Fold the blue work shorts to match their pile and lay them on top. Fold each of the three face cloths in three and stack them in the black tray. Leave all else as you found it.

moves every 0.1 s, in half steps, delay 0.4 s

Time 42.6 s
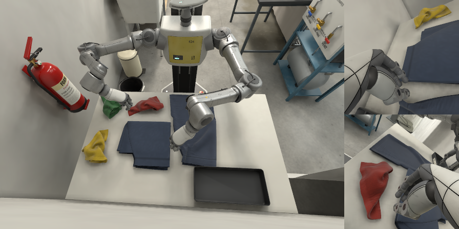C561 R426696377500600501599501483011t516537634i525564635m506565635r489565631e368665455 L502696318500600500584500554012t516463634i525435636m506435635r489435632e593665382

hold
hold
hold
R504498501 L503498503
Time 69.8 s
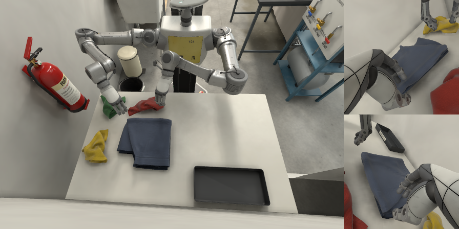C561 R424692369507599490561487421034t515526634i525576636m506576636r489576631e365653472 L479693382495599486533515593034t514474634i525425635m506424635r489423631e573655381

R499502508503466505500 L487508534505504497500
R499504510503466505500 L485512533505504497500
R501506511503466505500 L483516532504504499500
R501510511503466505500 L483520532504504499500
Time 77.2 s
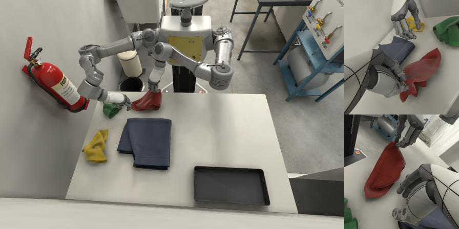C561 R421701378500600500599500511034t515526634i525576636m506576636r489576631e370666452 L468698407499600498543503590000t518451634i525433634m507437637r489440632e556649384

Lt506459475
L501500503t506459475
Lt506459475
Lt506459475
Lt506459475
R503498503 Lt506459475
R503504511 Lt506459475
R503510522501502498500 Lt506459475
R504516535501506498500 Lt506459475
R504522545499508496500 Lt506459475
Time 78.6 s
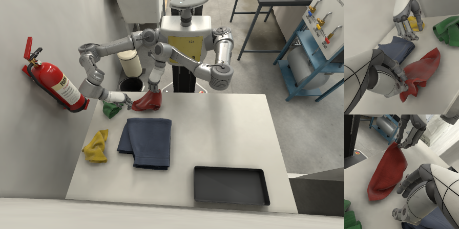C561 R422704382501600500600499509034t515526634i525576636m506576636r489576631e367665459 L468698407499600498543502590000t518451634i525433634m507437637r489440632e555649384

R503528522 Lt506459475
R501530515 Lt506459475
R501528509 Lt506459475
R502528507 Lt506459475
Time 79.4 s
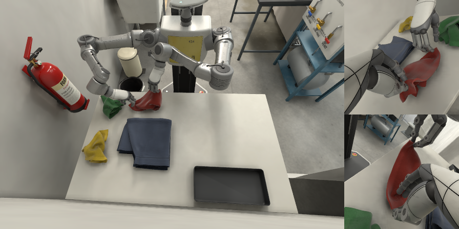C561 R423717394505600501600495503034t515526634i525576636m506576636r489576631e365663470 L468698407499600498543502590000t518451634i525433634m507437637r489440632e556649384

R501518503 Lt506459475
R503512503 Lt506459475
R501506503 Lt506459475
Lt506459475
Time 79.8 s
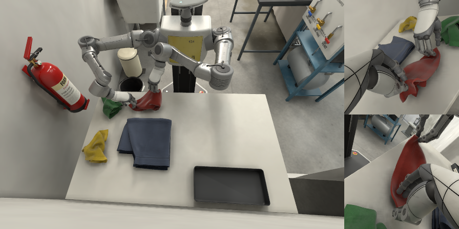C561 R423722394506600500600494502034t515526634i525576636m506576636r489576631e364665471 L468698407499600498543502590000t518451634i525433634m507437637r489440632e555649384

R502498501 Lt506459475
Ri500500499m500500499 Lt506459475
Lt506459475
Lt506459475
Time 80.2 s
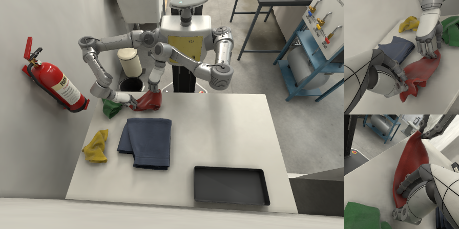C561 R423725394506600500600494502034t515526634i525576636m506576636r489576631e364666471 L468698407499600498543502590000t518451634i525433634m507437637r489440632e555649384

Rt500501500i500499500m500499500r500499500 Lt506459475
R506500502t501504500i500497500m500496500r500496500 Lt506459475
R508500502i500497500r500495500 Lt506459475
R510500503t501504500i500496500m500496500r500495500 Lt506459475
R510498503t501503500i500497500m500496500r500495500 Lt506459475
R510498503t500503500i500497500m500496500r500495500 Lt506459475
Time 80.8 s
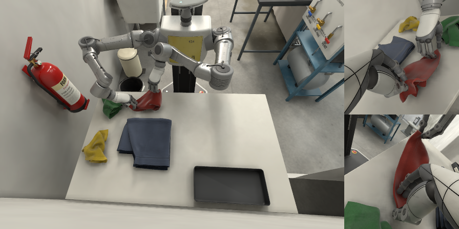C561 R423725394506600500600494502031t515527634i525575635m506574635r489574631e364666470 L468698407499600498543502590000t518451634i525433634m507437637r489440632e555649384

R508500501t500503500i500497500m500496500r500495500 Lt506459475
R508500501t501503500i500497500m500496500r500495500 Lt506459475
R510498501t501503500i500497500m500496500r500495500 Lt506459475
R510498503t501504501i500497501m500496501r500495500 Lt506459475
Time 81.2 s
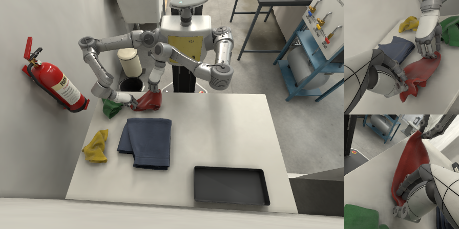C561 R424725394506600500600494502022t515531634i525570635m506569635r489568631e364666470 L468698407499600498543502590000t518451634i525433634m507437637r489440632e555649384

R510498503i500497501m500496501r500495500 Lt506459475
Rt501505500i500496500m500496500r500495500 Lt506459475
R504500501t501506500i500495500m500495500r500495500 Lt506459475
Rt501506500i500495500m500495500r500495500 Lt506459475
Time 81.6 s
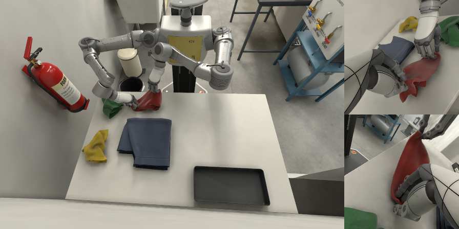C561 R426725394506600500600494502013t516535634i525565635m506563635r489561631e364667470 L468698407499600498543502590000t518451634i525433634m507437637r489440632e555649384

Rt501506500i500495500m500495500r500495500 Lt506459475
Rt501507500i500494500m500495500 Lt506459475
Rt501508500i500494500m500495500 Lt506459475
Rt501507499i500494499m500495500 Lt506459475
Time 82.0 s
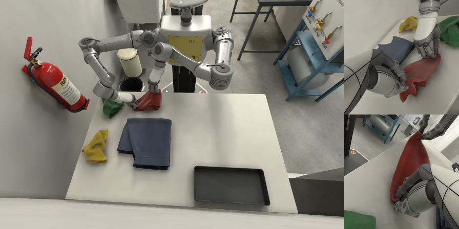C561 R427725394506600500600494502002t517541635i525560636m506558635r489555631e365667469 L468698407499600498543502590000t518451634i525433634m507437637r489440632e555649384

Rt503522492i497487495m500494497 Lt506459475
Rt505539483i495478491m499489494 Lt506459475
Rt508552471i492471485m498486491 Lt506459475
Rt507551471 Lt506459475
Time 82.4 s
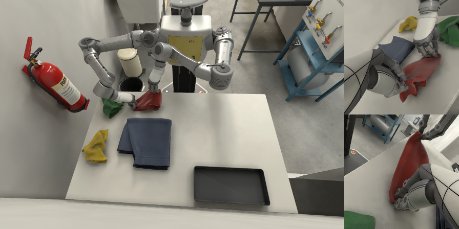C561 R427725394506600500600494502000t517541637i526557637m507554636r489551631e365667469 L468698407499600498543502590000t518451634i525433634m507437637r489440632e555649384

R499494502t507550471m499492495 L502496501500502500500t506459475
R499486502499502502500t507549472 L504494499500504500500t506459475
R496474501499506502500t507548472 L505490497500506500500t506459475
R494462500500510500500t507547473 L506486496499508502500t506459475
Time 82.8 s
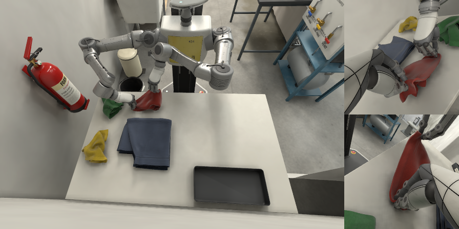C561 R426725394506600500600494502000t517545636i526557637m507547633r489551631e365667469 L468698407499600498543502590000t518451634i525433634m507437637r489440632e555649384

R492454499500512500500t507547473 L506484496499510502500t506459475
R490450499500512500500t507547473 L506484494500510500500t506459475
R492448499500514500500t507547473 L506484494500512500500t506459475
R490446499500514500500t507546473 L507482492500512500500t506460475
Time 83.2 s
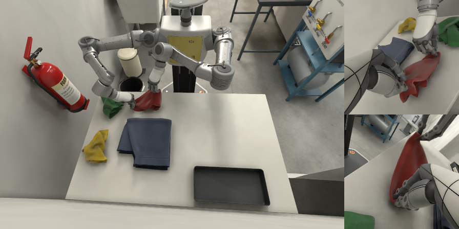C561 R425721394505600500600495499000t518546635i527557637m506546632r489551631e364664471 L468696406499600498546503589000t518451634i525433634m507437637r489440632e558648384

R492446499500514500500t507546473 L506482494500512500500t506460475
R490446499500512500500t507546473 L507484492500512500500t506460475
R490450499500512500500t507546473 L504484493500512500500t506460475
R492454499500512500500t507546473 L504484493499510502500t506460475
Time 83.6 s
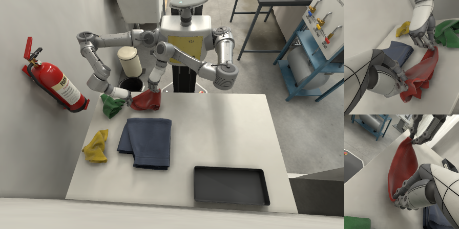C561 R423711394505600499599495489000t518547635i527558637m506545632r489551631e364658474 L469693405499600498553502585000t518451634i525433634m507437637r489440632e562648383

R494460500500510500500t507546473 L506486496499508502500t506460475
R496468501500508500500t507546473i491470485 L505490497500506500500t506460475
R497480501t507546473 L504494499t506460475
Rt506546473 L502496501500502500500t506460475
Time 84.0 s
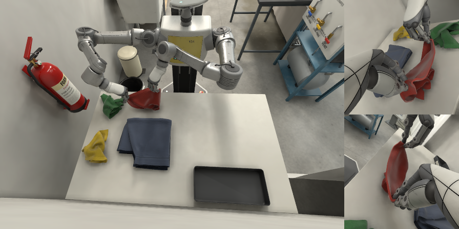C561 R421701393505600499598495481000t518547635i527558637m506545632r489551631e365652477 L470690403498600498560502580000t518451634i525433634m507437637r489440632e566647383

Rt506546473 Lt506460475
R502498501t506546473 Lt506460475
Rt506546473 Lt506460475
Rt506546473 Lt506460475
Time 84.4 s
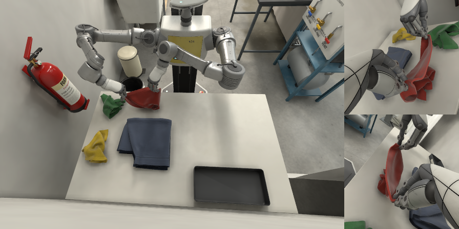C561 R420696393505600499597495477000t518548635i527558637m506545632r489551631e365650478 L470689402498600498562502578000t518451634i525433634m507437637r489440632e567647382

R502492501500502500500t506546473 L503494499t506460475
R502478501500506500500t506546473 L504482495498502499500t506460475
R504462499500510500500t506546473 L506468489497504501500t506460475
R508442496500516500500t506546473e504480501 L509454484t506460475
R511430493500518500500t506546473e504480499 L513446479499504502500t506460475
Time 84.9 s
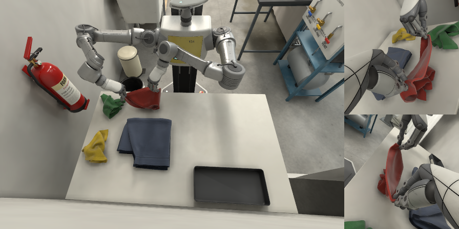C561 R420696393505600499597495477000t518548635i527558637m506545632r489551631e365650478 L470689402498600498562502578000t518451634i525433634m507437637r489440632e567647382

R513422492500520500500t506546473 L519440474499506502500t506460475
R516422490500522500500t506546473 L524438472497506501500t506460475
R518426489500522500500t506546473 L528440471497506501500t506460475
R522434490500518500500t506546473 L531446474497506501500t506460475
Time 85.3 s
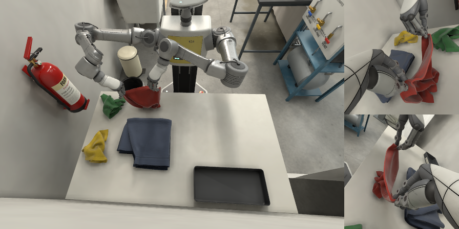C561 R420688392505600498595495469000t518548635i527558637m506545632r489551631e365647479 L471682399498600497564503577000t518451634i525433634m507437637r489440632e570644383

R525444489500516500500t506546473 L533454475499506502500t506460475
R527452488500516500500t506546473 L536458474500504500500t506460475
R531460489498514499500t506546473 L540466475500504500500t506460475
R535464488498512499500t506546473 L543470476t506460475
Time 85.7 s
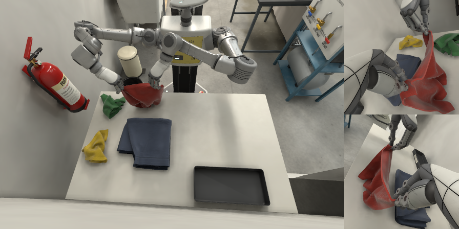C561 R424671389504600498589495454000t518548635i527558637m506545632r489551631e366644477 L477669393497600496567505574000t518451634i525432634m507437637r489440632e579638384

R544468489500512500500t506546473 L550472476498504499500t506460475
R550470487500512500500t506546473 L556472476498504499500t506460475e557494512
R559472485500510500500t506546473 L562474476500504500500t506460475
R566474485500510500500t506546473 L569476476t506460475
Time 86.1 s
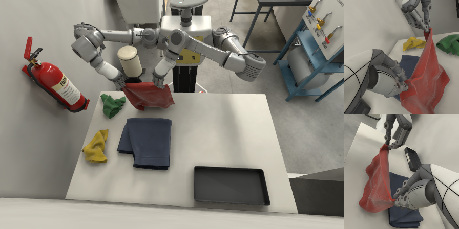C561 R429663386504600497584495445000t518548635i526559637m506545632r489551631e367645471 L484662387496600496569505572000t518450634i525432634m507437637r489440632e588636385

R572476485500510500500t506546473 L575478476500504500500t506460475
R578478485498510499500t506546473 L579480477t506460475
R585478483498508499500t506546473 L585480477t506460475
R592482483498508499500t506545473e538490422 L590482476501502498500t506460475
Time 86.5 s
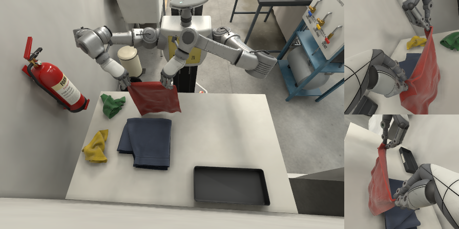C561 R441657383504600497579495439000t518548635i526559637m506545632r489551631e369646459 L496657382496600496571506570000t518450634i525432634m507437637r489440632e601636388

R598484483500506500500t506545473 L596486476501504498500t506460475
R600486484500506500500t506545473 L597488479t506460475
R598490483t506546473 L597490480500502500500t506460475
R591494485498502499500t506545473 L590492482t506460475
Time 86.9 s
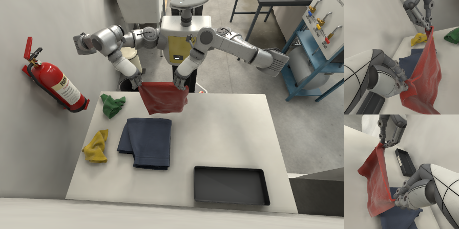C561 R457653379504600497575495434000t518548635i526559637m506545631r489551631e375645444 L513654377496600496572505569000t518450634i525432634m507437637r489440632e616638394

R573496490498502499500t506545473 L573496488t506460475
R552498494t506545473 L551496493t506460475
R526498498t506545473 L524496497t506460475
Rt506545473 Lt506460475
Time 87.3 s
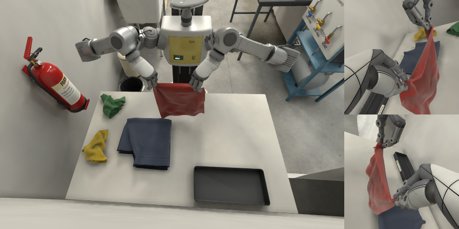C561 R477651375503600497573496432000t518548635i526559637m506545631r489551631e386643428 L532652372496600496573506568000t518450634i525432634m507437637r489440632e632641403

Rt506545473 Lt506460475
Rt506545473 Lt506460475
Rt506545473 Lt506460475
Rt506545473 Lt506460475
